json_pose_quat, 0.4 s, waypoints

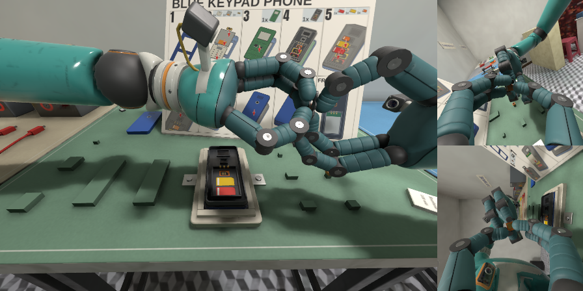R 374 -23 121, 0 100 1, 6 1 -100, 16, tips 0 -11 129, 12 11 131, -12 32 139. L 376 -25 127, 1 -100 -6, -87 2 -48, 6, tips 0 13 129, 12 -6 129, -12 -13 131. Base. Head 17 34. Camera 192 25 188, 79 24 -56, 29 -96 0
{"right": {"position": [0.374, -0.023, 0.121], "rotation": [0.711, -0.703, -0.021, -0.020], "gripper": 0.016, "thumb": [0.000, -0.011, 0.129], "index": [0.012, 0.011, 0.131], "middle": [-0.012, 0.032, 0.139]}, "left": {"position": [0.376, -0.025, 0.127], "rotation": [0.345, 0.372, -0.624, 0.594], "gripper": 0.006, "thumb": [0.000, 0.013, 0.129], "index": [0.012, -0.006, 0.129], "middle": [-0.012, -0.013, 0.131]}, "base": [0.000, 0.000, 0.000], "head": [0.291, 0.599]}

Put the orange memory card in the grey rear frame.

{"right": {"position": [0.374, -0.023, 0.122], "rotation": [0.708, -0.705, -0.022, -0.020], "gripper": 0.014, "thumb": [0.000, -0.016, 0.130], "index": [0.012, 0.010, 0.130], "middle": [-0.012, 0.018, 0.131]}, "left": {"rotation": [0.347, 0.369, -0.623, 0.596], "gripper": 0.000, "thumb": [0.000, 0.011, 0.128], "middle": [-0.012, -0.009, 0.129]}}
